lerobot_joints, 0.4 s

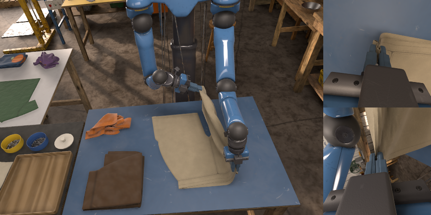R joints -22 1 134 61 -97 47, 332 96 1065, -9 90 -43, 5 -43 -90, 3. L joints 2 47 60 -4 -98 5, 714 254 933, 14 7 -99, 14 -99 -5, 8. Torso joints 661. Base. Camera 1294 63 1911, -69 -13 -71, -10 99 -8
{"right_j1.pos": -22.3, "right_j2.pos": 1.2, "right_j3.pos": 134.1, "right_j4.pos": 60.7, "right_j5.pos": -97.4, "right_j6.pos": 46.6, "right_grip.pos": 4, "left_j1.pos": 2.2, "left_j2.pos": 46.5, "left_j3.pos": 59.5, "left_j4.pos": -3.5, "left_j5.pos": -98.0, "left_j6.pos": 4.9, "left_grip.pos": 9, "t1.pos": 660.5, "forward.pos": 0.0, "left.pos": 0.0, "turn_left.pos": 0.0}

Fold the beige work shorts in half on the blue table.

{"right_j1.pos": -17.9, "right_j2.pos": -1.9, "right_j3.pos": 136.2, "right_j4.pos": 63.4, "right_j5.pos": -98.4, "right_j6.pos": 44.2, "right_grip.pos": 0, "left_j1.pos": -0.6, "left_j2.pos": 47.4, "left_j3.pos": 59.3, "left_j4.pos": -5.0, "left_j5.pos": -98.7, "left_j6.pos": 7.3, "left_grip.pos": 6, "t1.pos": 660.6, "forward.pos": 0.0, "left.pos": -0.1, "turn_left.pos": 0.0}
